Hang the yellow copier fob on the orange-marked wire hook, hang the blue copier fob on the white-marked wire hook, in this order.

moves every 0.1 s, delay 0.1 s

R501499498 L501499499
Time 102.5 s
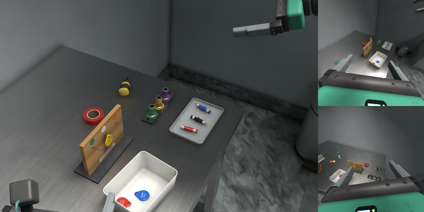C544 R540598423411535528518469594110e671621421 L467621326503545589599510492110e472671224

R500499499
R498502500499500500500
R494506502498501499500e491499508
R488510504497501498500e484500515
R483515507495502497500e480500519
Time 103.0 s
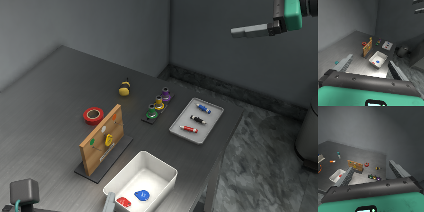C544 R538600423411537528518471594110e668621424 L467621326503545589599510492110e472671224

R478521508493503496500e475501523
R474526507493504496500e469503526
R469531506492504495500e464503528 L501499498
R466535505492505494500e460504529
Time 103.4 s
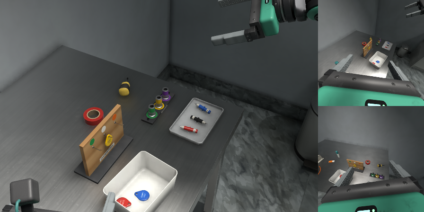C544 R528610427415545528521480596110e655622435 L467621326503545589599510492110e472671224

R464539503492506494500e453505528
R462542500492506494500e449509527
R461545496493506495500e446512525
R461547492494507495500e444515522
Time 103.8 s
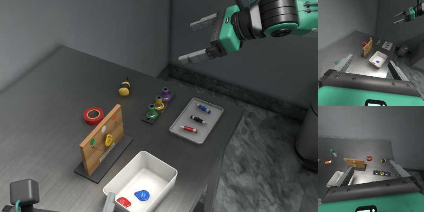C544 R509631428423557528528490595110e634626446 L467621326503545589599510492110e472671224

R462548487495507495500
R463548482495507496500
R466546479496507497500
R469544476497506498500e446518506
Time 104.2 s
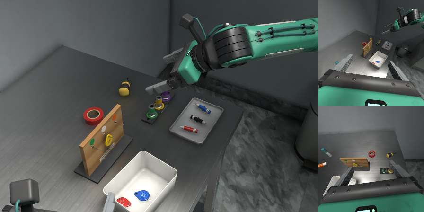C544 R494650423429563531536495593110e609634452 L467621326503545589599510492110e472671224

R473541474498505499500
R476536473499505500500
R480533473499504500500
R484527474499503501500
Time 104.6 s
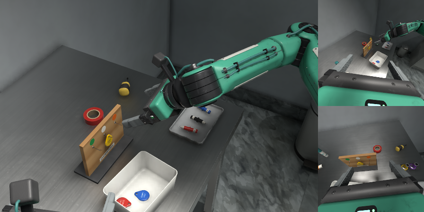C544 R482669411433565535544498590110e589642451 L467621326503545589599510492110e472671224

R488522477499503502500e471512495
R491517480
R493512485500501501500
R496508490
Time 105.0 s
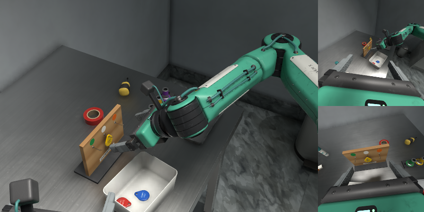C544 R478677403433565536547499588110e579647449 L467621326503545589599510492110e472671224

hold
hold
R501499499
hold
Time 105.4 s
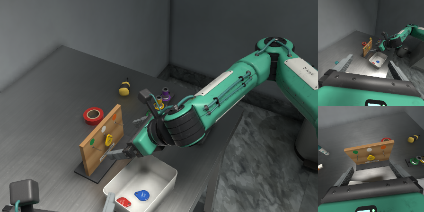C544 R477678402433564536547499588110e578647449 L467621326503545589599510492110e472671224

hold
R501498498
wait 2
R500499499500500501460
R497502501500500501460
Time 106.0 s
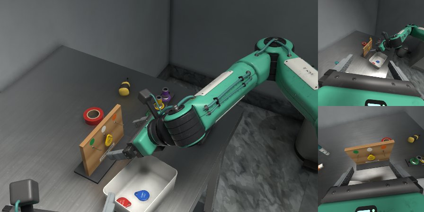C544 R477678401433564536547500588110e578647449 L467621326503545589599510492110e472671224

R494506504500500500460
R491508505500500500460
R491509505500500500476
R491509505
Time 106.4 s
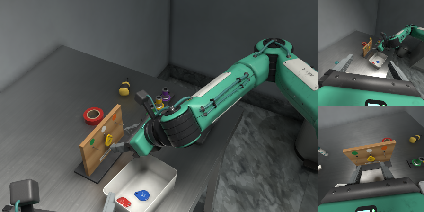C544 R474681403432564536547500588042e577649448 L467621326503545589599510492110e472671224

R490508505
R489508506
R489509505
R490509505
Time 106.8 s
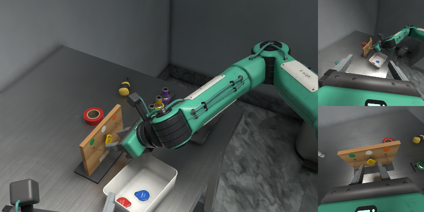C544 R468686406432564536547500588042e575650448 L467621326503545589599510492110e472670224

R492508504
R496504502
R499501500
hold
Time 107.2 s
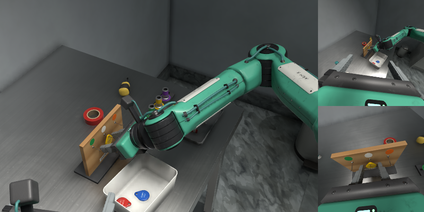C544 R466689408432564536547500588042e574652447 L467621326503545589599510492110e472670224

R501499499500500500480
hold
hold
hold
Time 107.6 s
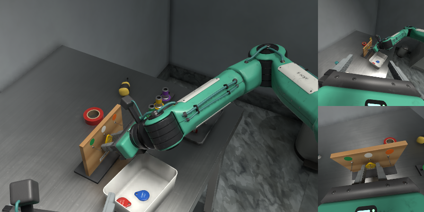C544 R466689408432564536547500588031e574652447 L467621326503545589599510492110e472670224

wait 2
R503498498497500494500
R506498496494500489500
R508498495492500485500
R508498495491500483500
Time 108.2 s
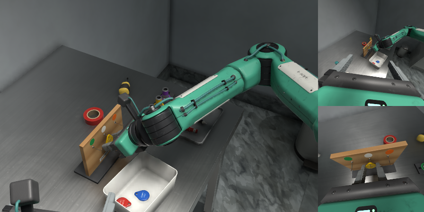C544 R467689407440573532547500588031e572649447 L467621326503545589599510492110e472671224

R508496494490500483500
R509495494491500484500
R509493495494500489500
R509492495497500494500
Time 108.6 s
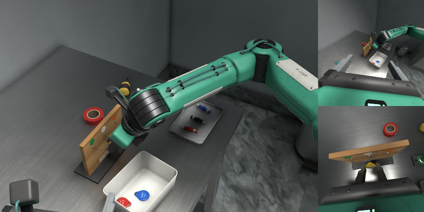C544 R471687405460589521547500588031e569646447 L467621326503545589599510492110e472671224

R508493497e500494501
R507494500
R509496507
R512498515
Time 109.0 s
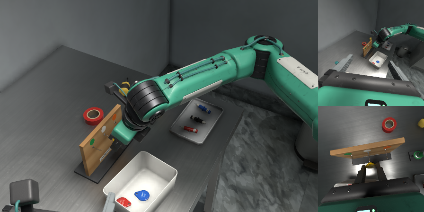C544 R474685405462590520547500588031e571644448 L467621326503545589599510492110e472670224

R513499520
R512500521
R508500515
R504500508
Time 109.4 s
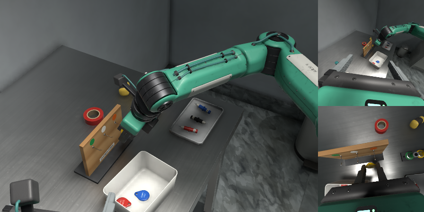C544 R479685414462590520547500588031e579643450 L467621326503545589599510492110e472670224

hold
R500499500
hold
hold
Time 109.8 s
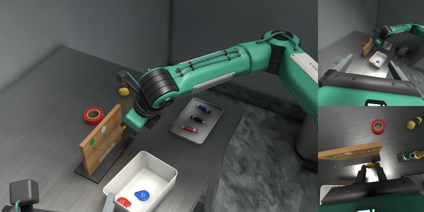C544 R479685415462590520547500588031e580643450 L467621326503545589599510492110e472670224

hold
R499500499
R498501500
R498502501
R497502501
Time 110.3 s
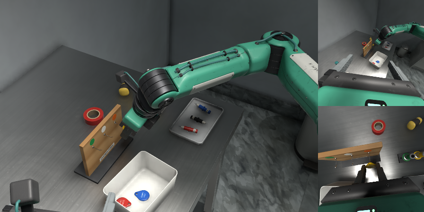C544 R478686415462590520547500588031e580643450 L467621326503545589599510492110e472670224

R497502501
R497502501501501502500
R496502502503501506500
R495502502505500509500
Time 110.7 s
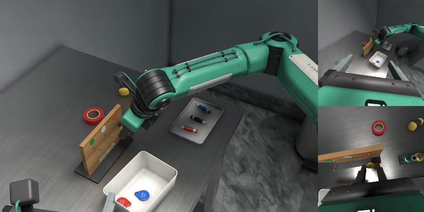C544 R476688416460589521548500588031e580644450 L467621326503545589599510492110e472670224

R494501503507500512500
R494501503508500513500
R495500502506500512500
R495499502505500509500
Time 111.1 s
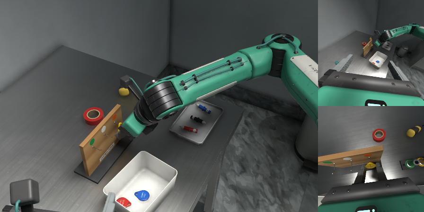C544 R473689418444578530548500588031e583646450 L467621326503545589599510492110e472670224

R497499501503500505500
hold
hold
R501498499500500500511
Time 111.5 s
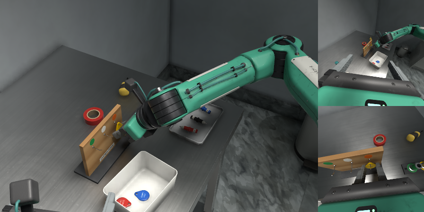C544 R472689418441574532548500588031e584647450 L467621326503545589599510492110e472670224

hold
hold
hold
hold
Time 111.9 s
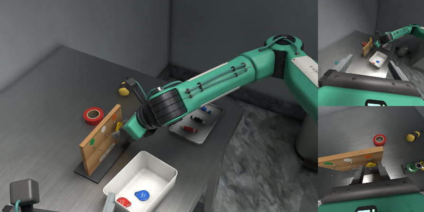C544 R472689418441574532548500588042e584646450 L467621326503545589599510492110e472670224

hold
R506494496499500497500
R511488492497500494500
R515483484495499491500
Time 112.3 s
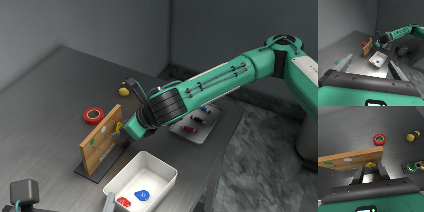C544 R474687418443576531548500588042e584645450 L467621326503545589599510492110e472670224

R517484475494497488500
R515489465494495486500
R512495457494494485500
R511497454494494485500
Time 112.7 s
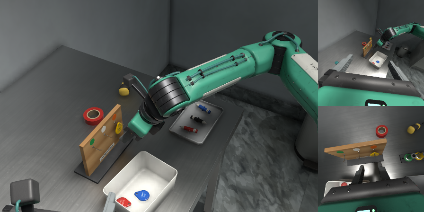C544 R480682406457588521543499590042e576644449 L467621326503545589599510492110e472670224

R512498454495494485500e465498491
R512498454495494485500
R511500456494494485500
R510510463494494485500
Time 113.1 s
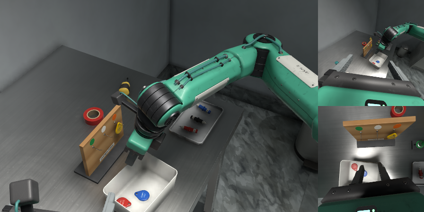C544 R485682387476596511534498594042e562643445 L467621326503545589599510492110e472670224

R509522472494495486500
R506531484495496488500
R504535493496497491500
R502528498497497494500
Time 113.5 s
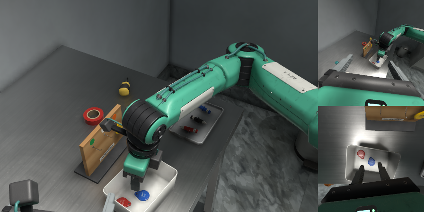C544 R488694377496600502527500596042e556649441 L467621326503545589599510492110e472670224

R502518499499498496500 L501499499
R502509499
R501504499
R500501500499500500500
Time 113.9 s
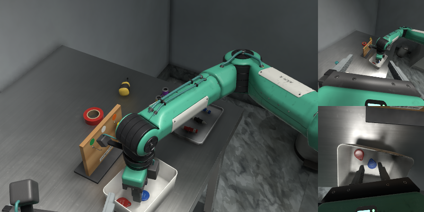C544 R489699377500600501525499597042e556652440 L467621326503545589599510492110e472670224

hold
hold
R501499499
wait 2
R501504500
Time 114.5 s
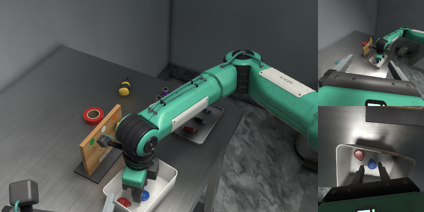C544 R489700377500600500525500597042e556652440 L467621326503545589599510492110e472670224

R502508501
R502509501
R501507500
R501506499
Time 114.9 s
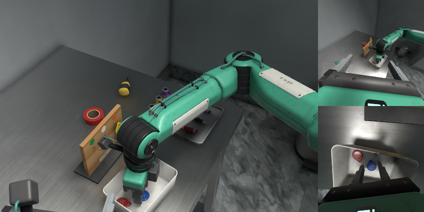C544 R489704377500600500525500597042e557653441 L467621326503545589599510492110e472670224

R501505499
hold
hold
hold
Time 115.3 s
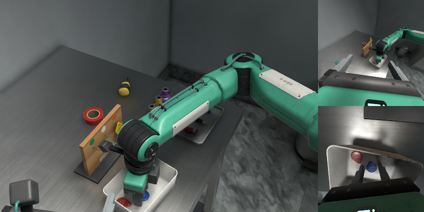C544 R489705377500600499525501597042e557654440 L467621326503545589599510492110e472670224

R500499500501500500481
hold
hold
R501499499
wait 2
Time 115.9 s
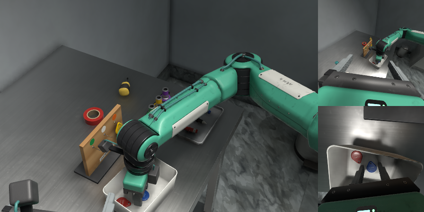C544 R489705377500600500525500597031e557654440 L467621326503545589599510492110e472670224

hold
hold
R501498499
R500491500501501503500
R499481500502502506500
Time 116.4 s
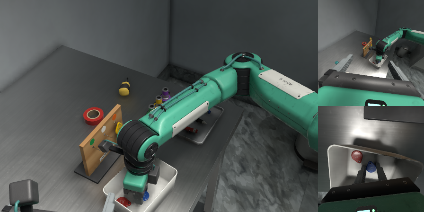C544 R489702377497600501526500597031e557653441 L467621326503545589599510492110e472670224

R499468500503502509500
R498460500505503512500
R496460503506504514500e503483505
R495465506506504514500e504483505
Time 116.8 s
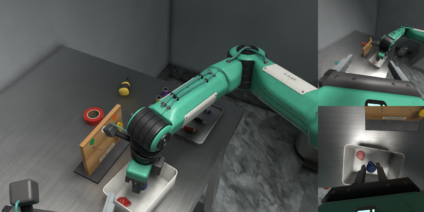C544 R487688378481598508530498595031e558647443 L467621326503545589599510492110e472670224

R494474511506503515500e510490506
R492483515506503516500e513495506
R491491519506504516500e516500506
R490495521507504516500e516502505
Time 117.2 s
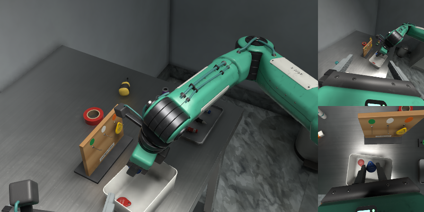C544 R484681384461590517536497593031e564644445 L467621326503545589599510492110e472671224

R490497522507504516500
R490499521506504516500
R490498521506504516500
R490498522507504516500
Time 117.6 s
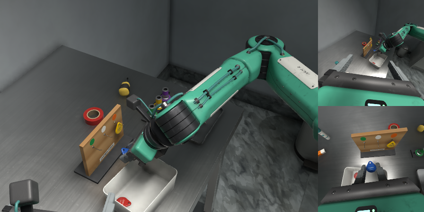C544 R479680394442577528542498591031e572645448 L467621326503545589599510492110e472670224

R490498523507504516500
R490500521506504515500
R491502515504503510500
R492504509502501505500
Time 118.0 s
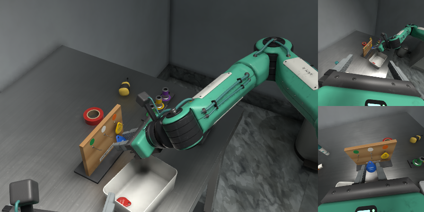C544 R474681403430561537547500588031e578648449 L467621326503545589599510492110e472670224

R494504504501500502500
R497502502501500501500
R499500500
hold
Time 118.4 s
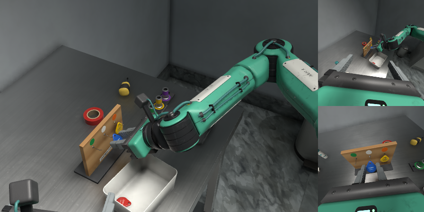C544 R472682405429559538547500588031e578649449 L467621326503545589599510492110e472670224

hold
R499501500
R497504501500500501500
R497504501501500502500
R497503501502500502500
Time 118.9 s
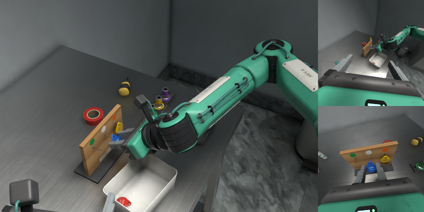C544 R471684405428557538547500588031e578649448 L467621326503545589599510492110e472670224

R497502501503500505500
R497503501504500509500
R497503502505500510500
R497502502506500509500
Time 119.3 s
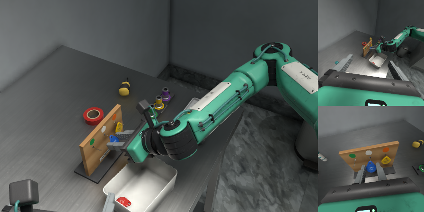C544 R469685406422548541547500588031e578652448 L467621326503545589599510492110e472670224

R496500501504500507500
R497500501502500504500
R497500501
R498500501
